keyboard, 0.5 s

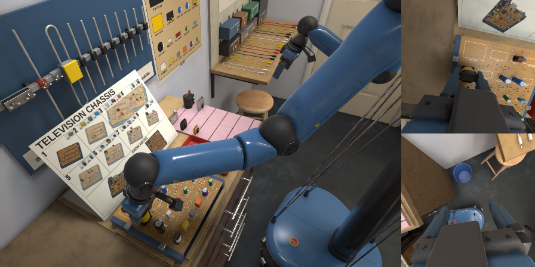R 346 590 1018, -23 96 19, 64 0 77, 94. L -189 613 339, -24 96 13, 47 0 88, 40. Base. Camera 707, -3 69 72, 100 4 0

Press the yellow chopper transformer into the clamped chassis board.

L> r5 s1 i1 j2 x10
